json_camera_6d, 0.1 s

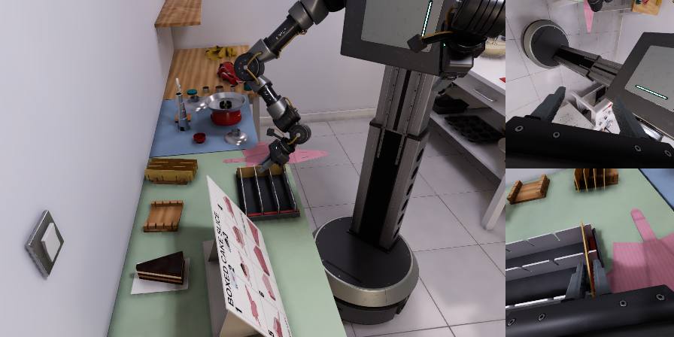R 31 -1 1375, -71 61 35, -11 -58 80, 14. L 411 -223 770, 17 17 97, 13 -98 15, 80. Base. Camera 851, -3 -81 -59
{"right": {"position": [0.031, -0.001, 1.375], "rotation": [-0.698, -0.531, -0.481, -0.110, -0.584, 0.804], "gripper": 0.014}, "left": {"position": [0.411, -0.223, 0.770], "rotation": [-0.978, -0.097, 0.184, 0.125, -0.981, 0.145], "gripper": 0.080}, "base": [0.000, 0.000, 0.000]}

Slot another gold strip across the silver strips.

{"right": {"position": [0.031, -0.001, 1.375], "rotation": [-0.699, -0.530, -0.480, -0.110, -0.583, 0.805], "gripper": 0.014}, "left": {"position": [0.411, -0.223, 0.770], "rotation": [-0.978, -0.098, 0.184, 0.126, -0.981, 0.145], "gripper": 0.080}, "base": [0.000, 0.000, -0.001]}
